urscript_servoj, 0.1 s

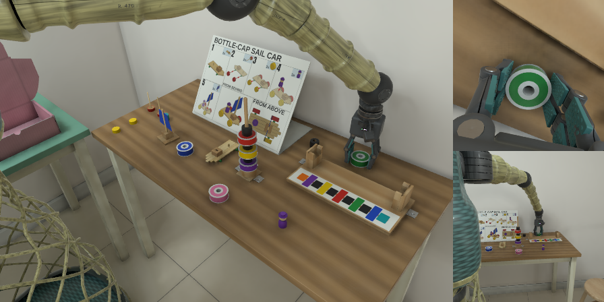R joints 90 39 -3 42 4 -48 -42, 754 -798 19, -1 1 -100, 0 100 1, 54. Torso joints 802. Camera -153 -947 721, 65 46 -61, 53 -85 -7
servoj([1.5621, 0.6786, -0.0509, 0.7376, 0.0749, -0.8432, -0.7315])
rq_move(133)
set_torso([0.802])

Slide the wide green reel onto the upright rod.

servoj([1.6079, 0.6809, -0.0698, 0.7818, 0.0624, -0.8348, -0.7278])
rq_move(155)
